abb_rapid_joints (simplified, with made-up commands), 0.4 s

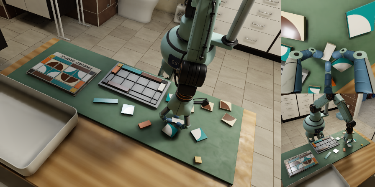R joints -11 36 91 -2 44 13, 518 105 869, 0 0 -100, 100 -1 0, 25, tips 0 -22 133, 17 11 133, -17 10 132. Torso joints 260. Base. Camera 1032 128 1516, -65 -23 -72, -42 90 9
MoveAbsJ [-11.0,36.4,91.2,-2.5,44.0,13.3], v10, fine, tool0;
g_MoveTo 25.4;
Set_thumb [0.0,-22.3,132.6];
Set_index [17.4,10.5,132.9];
Set_middle [-17.0,9.8,132.5];
Set_torso [259.8];
Set_base [0.0,0.0,0.0];

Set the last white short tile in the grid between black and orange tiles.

g_MoveTo 6.7;
Set_thumb [0.0,-17.6,129.4];
Set_index [9.2,5.0,127.6];
Set_middle [-9.6,5.1,128.2];
Set_base [-0.1,0.0,0.0];
